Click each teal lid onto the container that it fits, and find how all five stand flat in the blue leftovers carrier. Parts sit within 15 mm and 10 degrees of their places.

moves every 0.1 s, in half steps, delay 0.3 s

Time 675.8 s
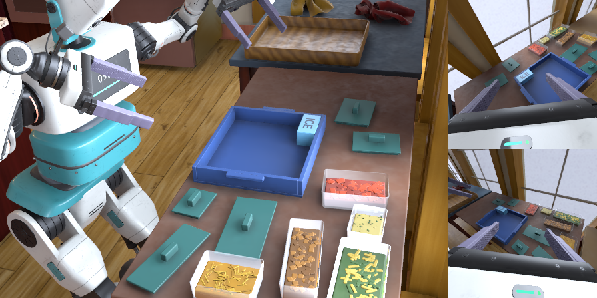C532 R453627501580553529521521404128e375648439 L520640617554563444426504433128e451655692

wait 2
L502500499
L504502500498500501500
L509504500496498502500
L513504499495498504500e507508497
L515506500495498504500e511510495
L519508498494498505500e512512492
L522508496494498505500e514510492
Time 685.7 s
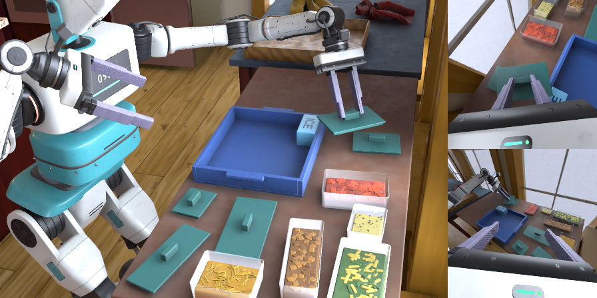C532 R453627501580553529521521404128e375648439 L573683577517585450406500467044e499647647

B502500489
B506500472
L500500496 B510500455
R498500496 L499502494 B513499444
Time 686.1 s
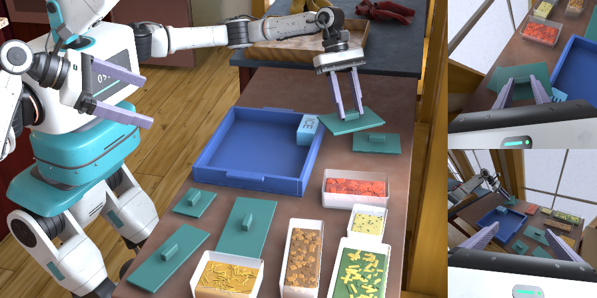C532 R452627501580553528520520404128e374648439 L573683575517585450405500468044e500647645

B513499442
B511499447
B508500460
R501500502 L501498502 B505500479
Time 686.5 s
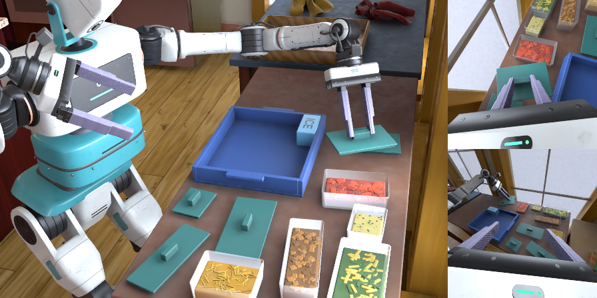C532 R444627488584553515505521402128e357648440 L575683542509585448401500483044e514647624

L502498504
L503500505
R501500502
hold
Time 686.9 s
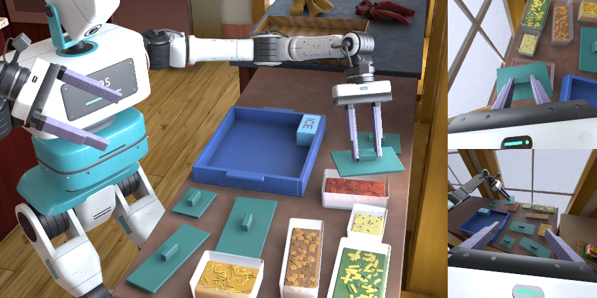C532 R440627482585553509498521402128e348648441 L574683527505585448400500491044e519647612

hold
hold
L495500494500504500500
L488500483500508500500
L482500475500514500500
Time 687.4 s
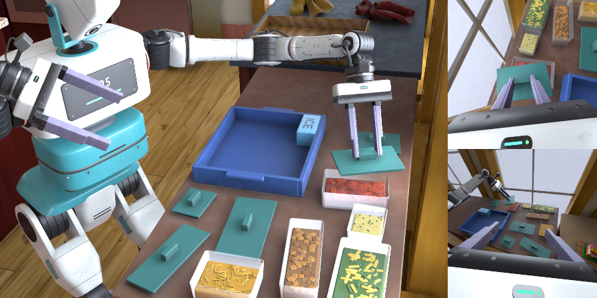C532 R440627483584553509498521402128e349648441 L574683528505585447400500490044e519647613

L477504473500520500500
L472512469500528500500
L473520466500530500500
L480528476500524500500
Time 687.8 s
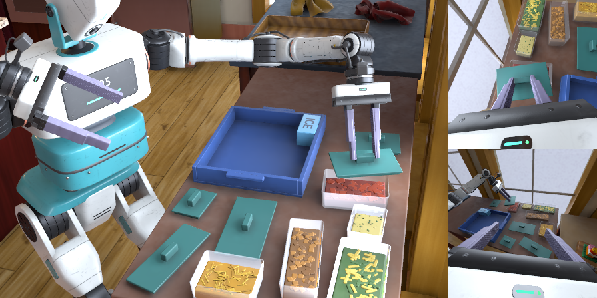C532 R440627483584553509498521402128e349648441 L572683524501585447400500498044e520647609

L491532491500514500500
L497532499498506501500
L500528500
L501524502
